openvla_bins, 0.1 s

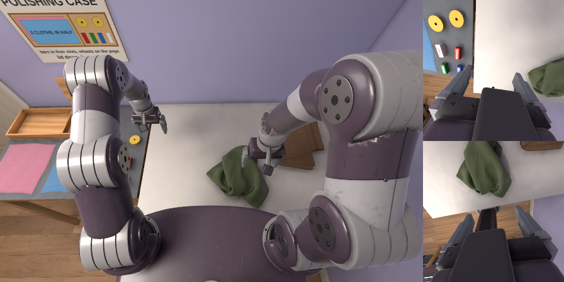R 162 73 681, 0 53 85, 100 0 0, 94. L -248 -48 852, 0 53 85, 100 0 0, 94. Base. Head 0 58. Camera 1720, 0 -53 -85

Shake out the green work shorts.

129 126 135 129 128 128 255 128 128 128 128 128 128 255 128 128 128 128 128
